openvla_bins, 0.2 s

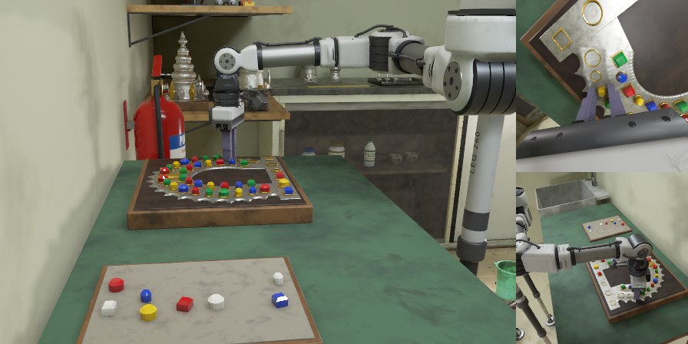R -69 -41 1255, 0 96 28, -24 27 -93, 22. Base. Camera 364, 1 -96 -28

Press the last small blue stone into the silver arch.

128 119 124 128 128 128 51 128 128 128
